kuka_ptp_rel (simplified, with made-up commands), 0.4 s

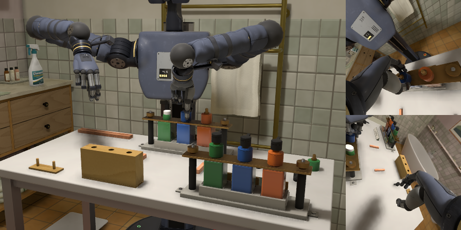R joints 135 64 -124 124 92 -53 29, 471 -211 1043, 0 0 -100, 86 51 0, 39, tips 15 20 124, 24 73 125, 6 74 126, -10 41 66, -22 39 60. L joints 108 24 -110 88 140 -96 -117, 431 93 984, 0 -1 -100, 100 8 0, 31, tips 15 -23 125, 24 -69 126, 6 -70 126, -10 -40 66, -21 -39 59. Torso joints 644. Base. Camera 1655 211 1277, -96 -13 -24, -13 99 0

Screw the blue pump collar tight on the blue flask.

R: GRIP(39.0)
L: PTP_REL {A1 0.02, A2 0.02, A3 0.00, A4 0.05, A5 0.00, A6 0.02, A7 0.02}
L: GRIP(12.8)
L: SET_thumb({thumb_x 1.3, thumb_y -12.9, thumb_z -3.3})
L: SET_index({index_x -0.8, index_y 6.3, index_z -1.8})
L: SET_middle({middle_x 0.1, middle_y 2.7, middle_z -2.3})
L: SET_ring({ring_x 0.1, ring_y 0.1, ring_z -2.0})
L: SET_little({little_x -0.3, little_y -0.1, little_z -1.9})
